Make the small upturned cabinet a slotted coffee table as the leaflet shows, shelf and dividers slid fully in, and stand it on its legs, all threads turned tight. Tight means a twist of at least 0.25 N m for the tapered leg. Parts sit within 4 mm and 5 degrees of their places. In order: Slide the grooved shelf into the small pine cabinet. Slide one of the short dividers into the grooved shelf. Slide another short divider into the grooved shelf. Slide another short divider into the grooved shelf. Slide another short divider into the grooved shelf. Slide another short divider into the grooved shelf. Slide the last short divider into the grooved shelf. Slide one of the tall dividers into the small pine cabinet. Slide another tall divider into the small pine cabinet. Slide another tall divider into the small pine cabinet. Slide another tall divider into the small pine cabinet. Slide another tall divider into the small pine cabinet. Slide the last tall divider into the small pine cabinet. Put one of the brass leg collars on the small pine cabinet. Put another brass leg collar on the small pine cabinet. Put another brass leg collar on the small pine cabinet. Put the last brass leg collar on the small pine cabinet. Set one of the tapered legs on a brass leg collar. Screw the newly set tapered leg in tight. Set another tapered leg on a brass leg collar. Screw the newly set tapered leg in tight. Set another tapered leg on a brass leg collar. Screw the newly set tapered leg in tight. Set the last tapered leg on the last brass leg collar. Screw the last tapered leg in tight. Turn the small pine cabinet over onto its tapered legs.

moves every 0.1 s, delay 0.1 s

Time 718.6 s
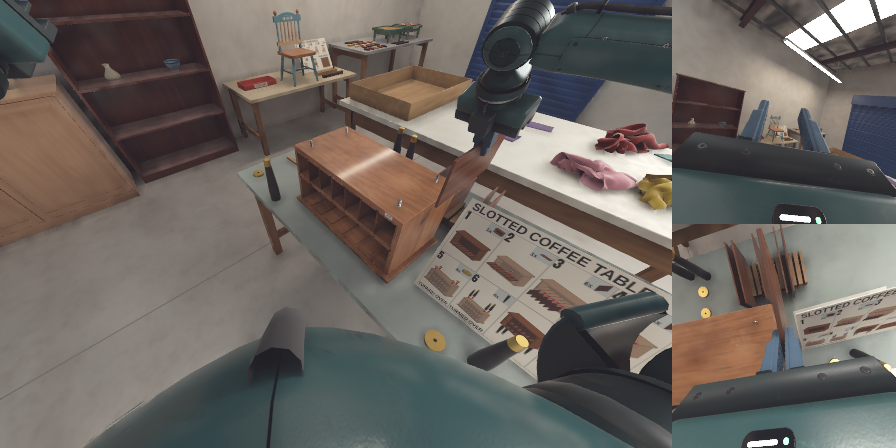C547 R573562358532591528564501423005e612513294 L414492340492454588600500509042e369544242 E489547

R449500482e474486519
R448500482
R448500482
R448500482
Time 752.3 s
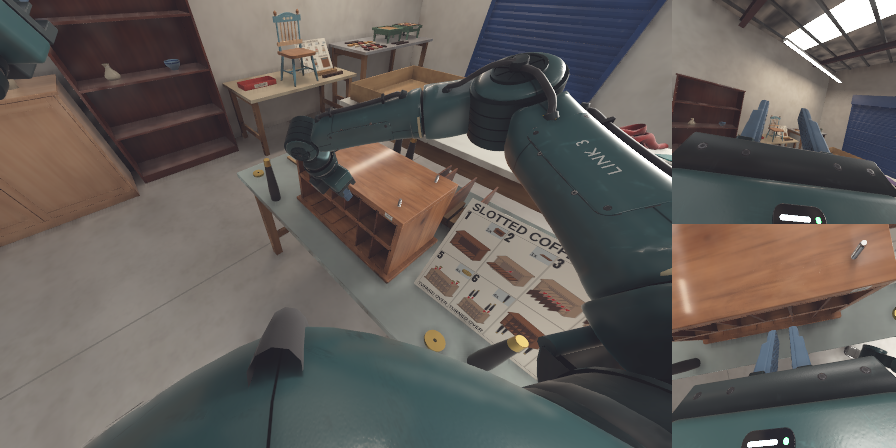C547 R509591365537587532564501423016e555522321 L414492340492454588600500509042e369544242 E489547

R527466507499500500500e526481495
R539479511499500501500e535488495
R544490512499500501500e538494494
R542497511499500501500e534499494
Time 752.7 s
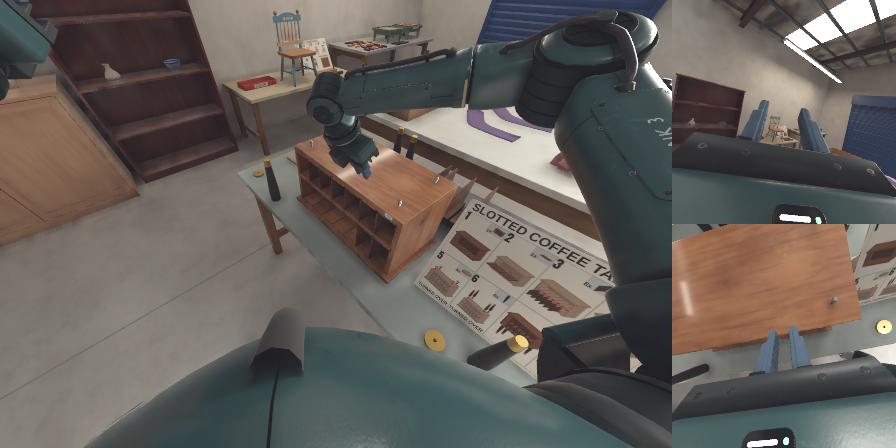C547 R524580369536588531564501423016e569516319 L414492340492454588600500509042e369545242 E489547

R532500509e525501495
R522501507499500500500e517501496
R512500503
R504500501
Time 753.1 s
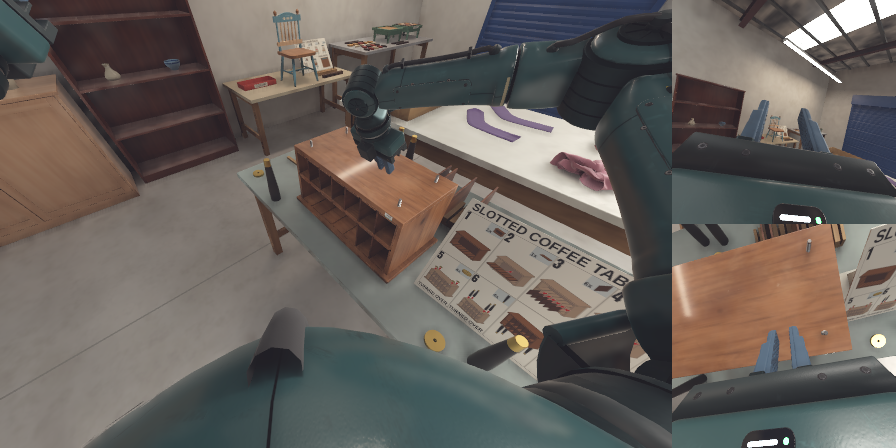C547 R534581372535589530564500423016e577516317 L414492340492454588600500509042e369545242 E489547

hold
hold
B501500500
B509502500
B523506499
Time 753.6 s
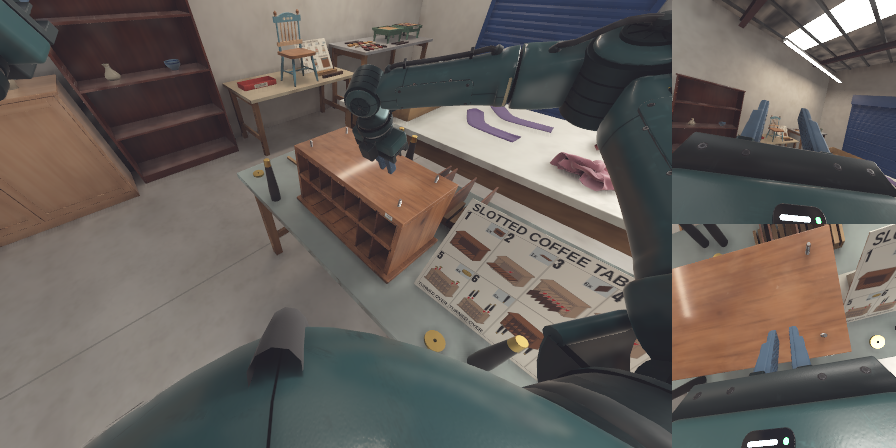C547 R534580372536588530564500423016e577516318 L414492340492454588600500509042e369545243 E489547

B538509498
B548511498
B550512498
B546511498
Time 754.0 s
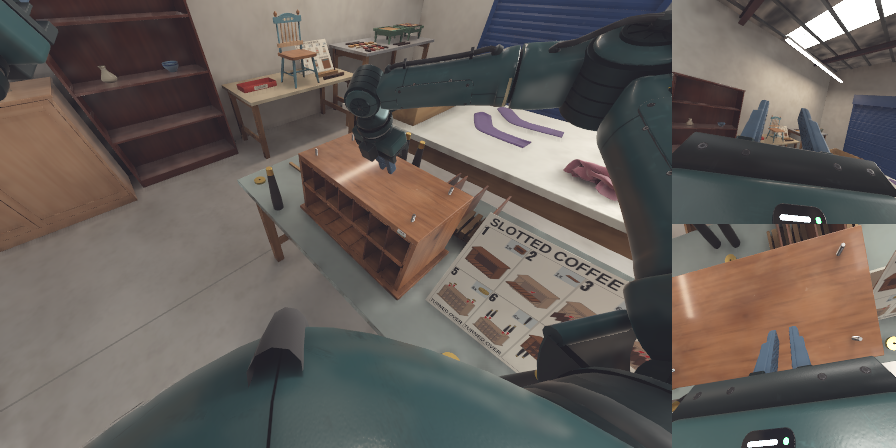C547 R534581372536589530564500423016e577516317 L414492340492454588600500509042e369544242 E489547

B535508498
B521505499
hold
hold
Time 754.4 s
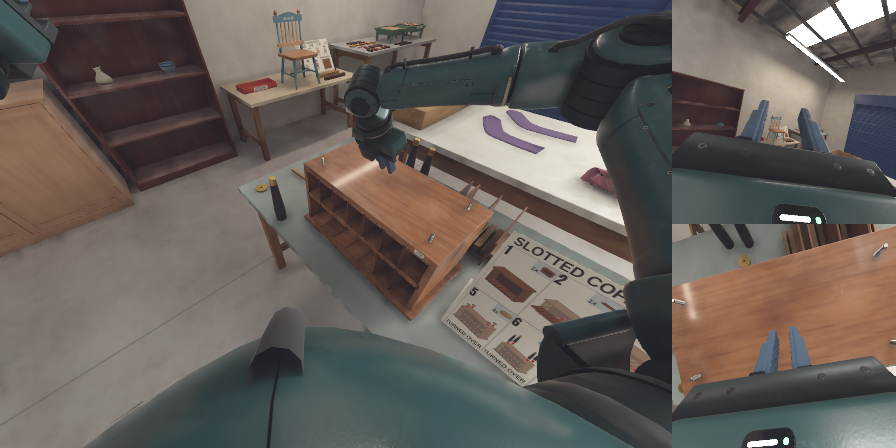C547 R534581372536589530564500423016e577516317 L414493340492454588600500509042e369544242 E489547

hold
hold
hold
hold
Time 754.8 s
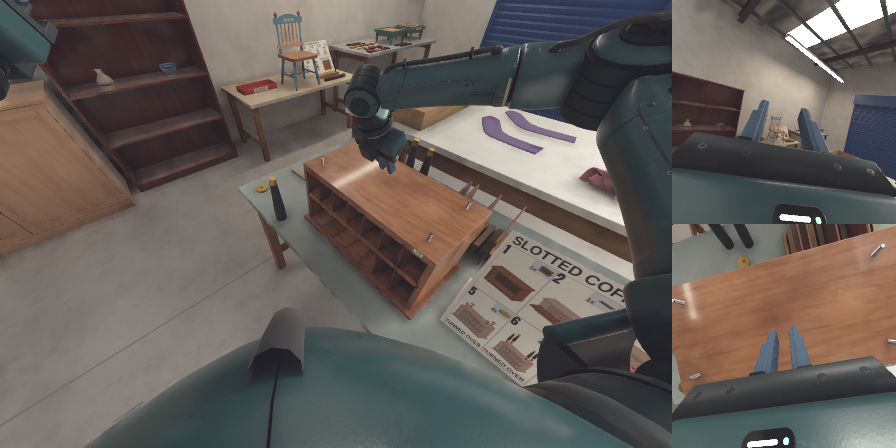C547 R534581372536588530564500423016e577516317 L414492340492454588600500509042e369545242 E489547

hold
R512501500
R526502500
R540504499
R548504499499500501500
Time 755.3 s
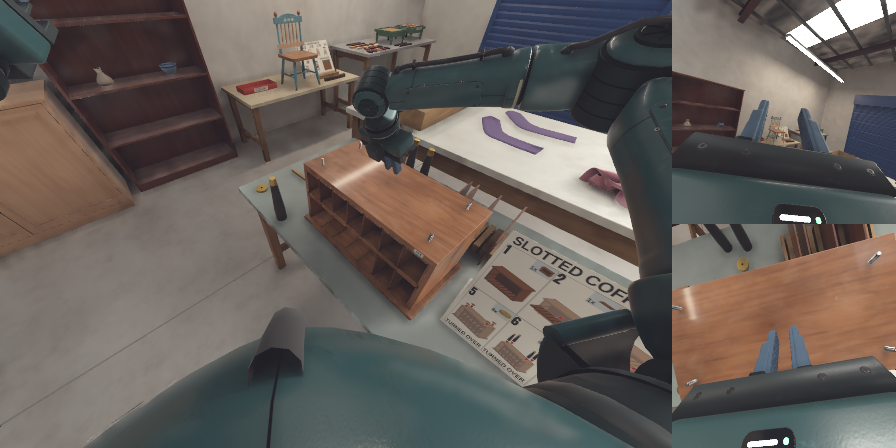C547 R542581372536588530564500423016e585517314 L414492340492454588600500509042e369545242 E489547

R552504499e540503481
R554505499499499501500e538504479
R554505499e537504476
R554505499
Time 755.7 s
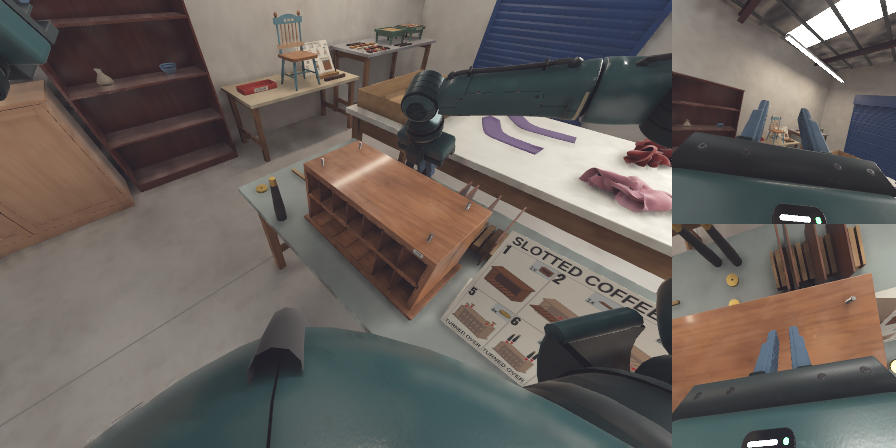C547 R565583371534589529565500424016e602519305 L414492340492454588600500509042e369545242 E489547

R554504500
R554505499499500501500
R554505499
R555505499e522508476
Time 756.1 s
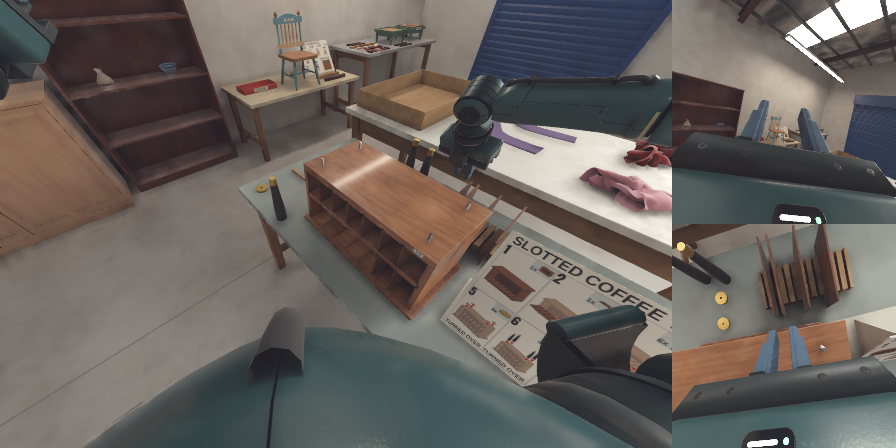C547 R588585371533590529565500424016e615524295 L414492340492454588600500509042e369545242 E489547

R554505500500500500500e519507477
R554504500500500501500e516509480
R554508499e514510481
R552513499499499500500e510509486
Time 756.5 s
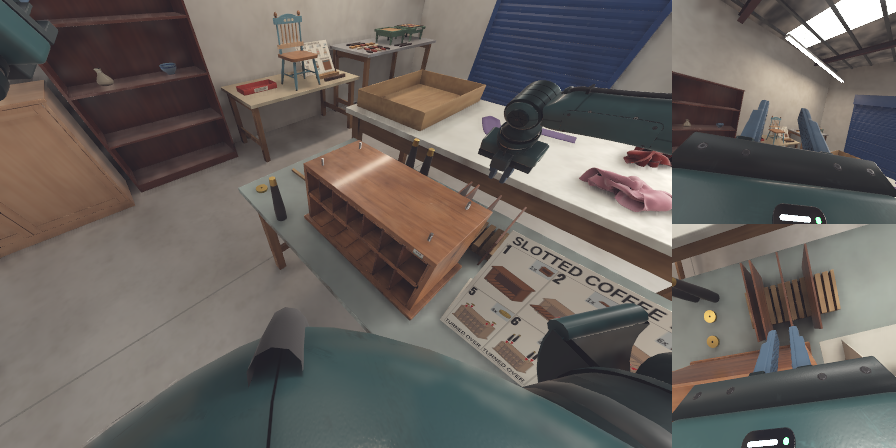C547 R612587371532590529565501424016e623528285 L414492340492454588600500509042e369545242 E489547

R546522500499499500500
R541532500
R532542499500500501500
R524548499
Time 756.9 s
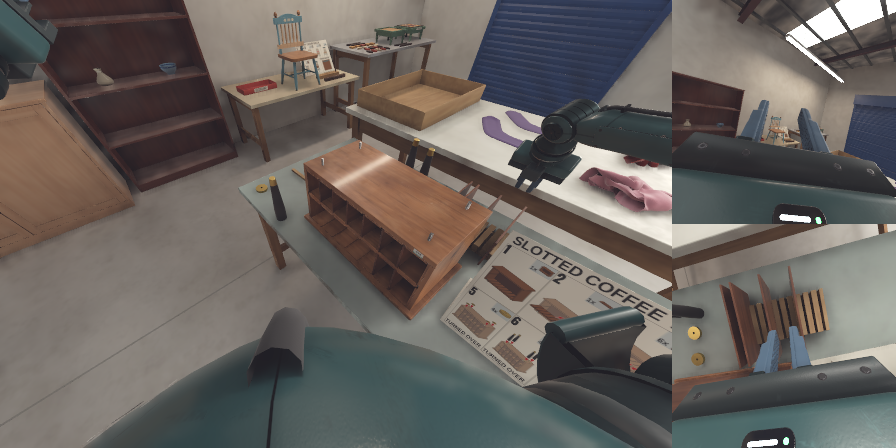C547 R632599371532591528565500424016e624532283 L414492340492454588600500509042e369544242 E489547

R518549500
R514546501
R510536500
R506524500
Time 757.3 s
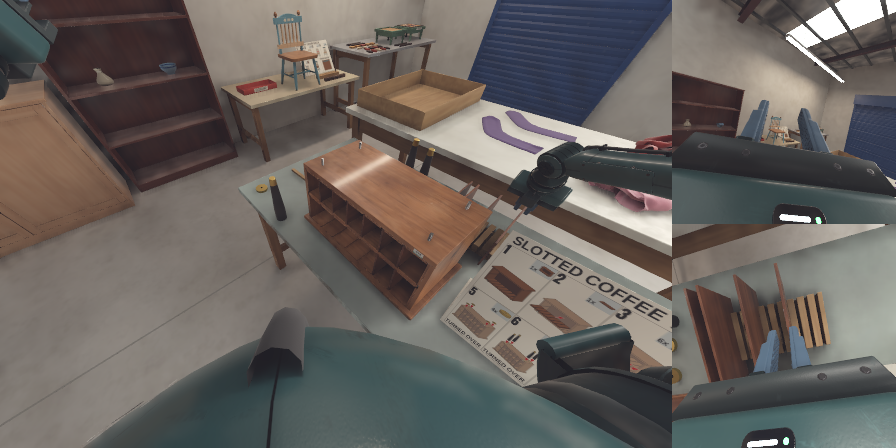C547 R640619370531591528566501424016e622538288 L414492340492454588600500509042e369544242 E489547

R503512500
hold
hold
R500500500
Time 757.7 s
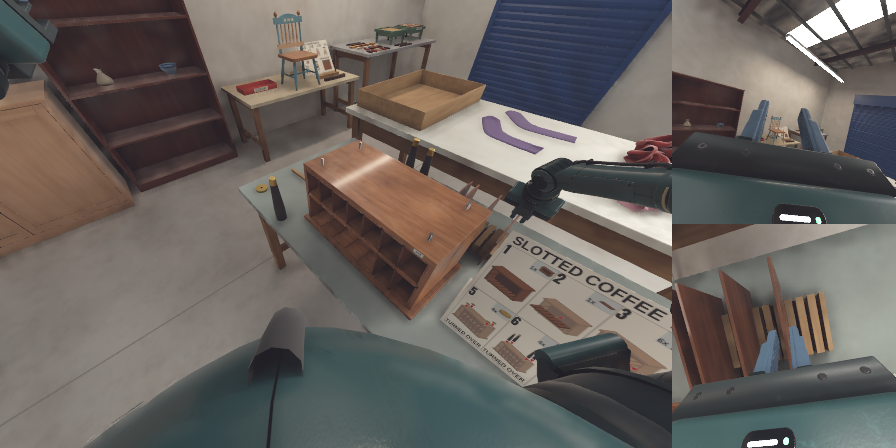C547 R641624370531591528566501424016e621539289 L414492340492454588600500509042e369544242 E489547

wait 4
R500500499
hold
hold
hold
R501506501
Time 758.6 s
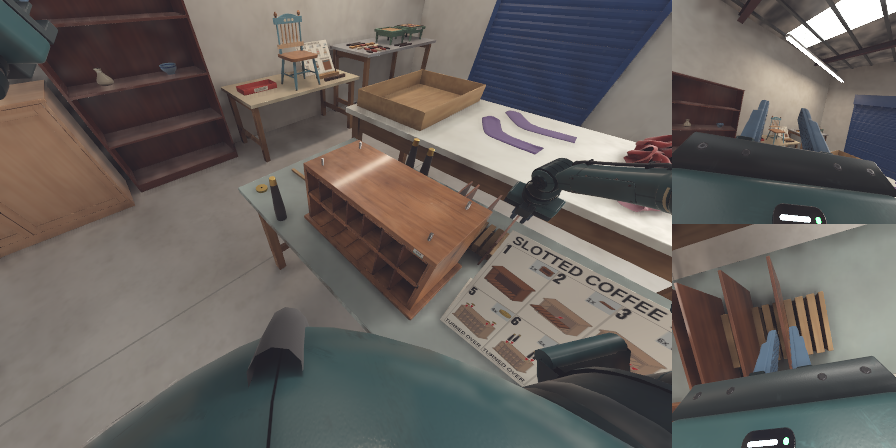C547 R641624370531591528566501425016e621539288 L414492340492454588600500509042e369545242 E489547

R501513502
R500516501501499500500
R499516501e498511502
R499515500500500500500
